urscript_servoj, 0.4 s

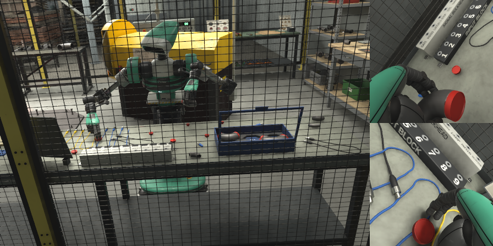R joints 14 54 5 103 63 -71 -10, 510 -392 34, 1 1 -100, 95 31 1, 52, tips 15 13 124, 23 80 126, 6 81 125, -10 40 66, -22 39 59. L joints 56 52 -28 125 64 -94 27, 465 175 197, 0 1 -100, -91 41 0, 34, tips 13 -24 123, 25 -72 126, 6 -74 126, -10 -43 56, -22 -42 51. Torso joints 241. Base. Camera 2193 182 809, -92 -2 -40, 0 100 -6
servoj([0.2461, 0.9392, 0.0841, 1.7926, 1.0939, -1.2413, -0.1760]) # right
rq_move(116) # right
set_thumb([0.015, 0.013, 0.124]) # right
set_index([0.023, 0.080, 0.126]) # right
set_middle([0.006, 0.081, 0.125]) # right
set_ring([-0.010, 0.040, 0.066]) # right
set_little([-0.022, 0.039, 0.059]) # right
servoj([0.9832, 0.9028, -0.4827, 2.1877, 1.1215, -1.6366, 0.4638]) # left
rq_move(166) # left
set_thumb([0.013, -0.024, 0.123]) # left
set_index([0.025, -0.072, 0.126]) # left
set_middle([0.006, -0.074, 0.126]) # left
set_ring([-0.010, -0.043, 0.056]) # left
set_little([-0.022, -0.042, 0.051]) # left
set_torso([0.241])
set_base([0.000, 0.000, 0.0000])

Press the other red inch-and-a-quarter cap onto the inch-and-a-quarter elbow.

servoj([0.2200, 0.9192, 0.0737, 1.7749, 1.0752, -1.2009, -0.1960]) # right
rq_move(117) # right
set_thumb([0.015, 0.014, 0.124]) # right
set_ring([-0.010, 0.040, 0.065]) # right
set_little([-0.021, 0.039, 0.059]) # right
servoj([0.9861, 0.9015, -0.4834, 2.1871, 1.1219, -1.6390, 0.4644]) # left
rq_move(207) # left
set_thumb([0.018, -0.062, 0.108]) # left
set_index([0.022, -0.053, 0.121]) # left
set_middle([0.006, -0.054, 0.120]) # left
